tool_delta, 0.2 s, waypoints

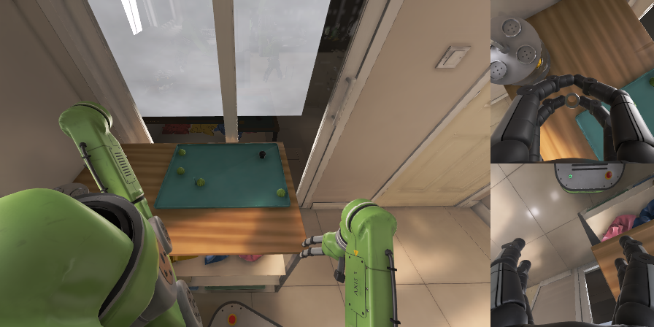R 252 604 174, 0 100 0, -91 0 42, 126, tips 18 -74 147, 18 74 147, -18 74 147, -18 -74 147. L -464 448 420, -42 87 26, 51 -1 86, 0, tips 18 7 143, 18 -5 142, -18 -16 146, -18 16 146. Base. Head 25 46. Camera 664, 0 72 70, 100 0 0

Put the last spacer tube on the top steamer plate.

R500500500 L533456506501501500500t500494497i500508496m500520492r500480492 B500500500 E499500
